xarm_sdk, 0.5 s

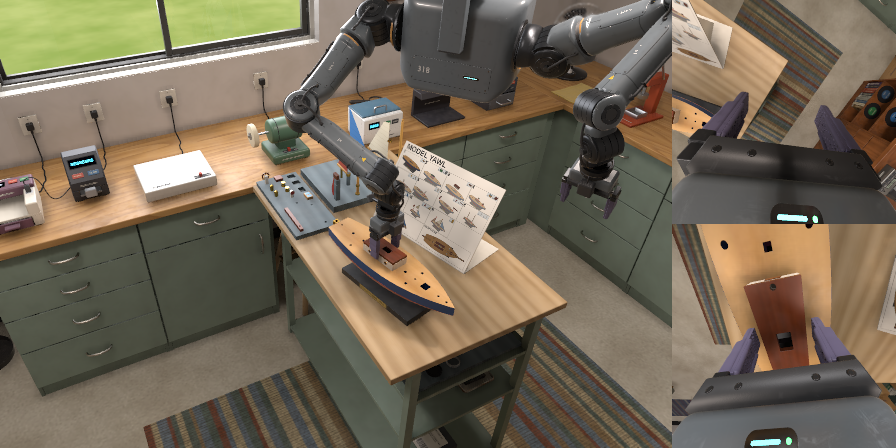R 311 -63 160, 0 0 -100, -92 40 0, 73. L 266 428 459, -34 5 -94, 21 98 -3, 94. Base. Camera 1525 402 1237, -71 -37 -61, -46 89 0
right.set_servo_cartesian([311.0, -62.8, 160.1, 180.0, 0.0, -113.3])
right.set_gripper_position(664)
left.set_servo_cartesian([266.2, 427.6, 459.1, -178.2, -20.2, 167.2])
left.set_gripper_position(850)
base.move(0.0, 0.0, 0.0)

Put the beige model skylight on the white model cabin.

right.set_servo_cartesian([279.6, -107.1, 192.2, 180.0, 0.2, -114.5])
right.set_gripper_position(348)
left.set_servo_cartesian([266.3, 427.6, 459.2, -178.2, -20.1, 167.2])
base.move(0.0, -0.2, 0.0)
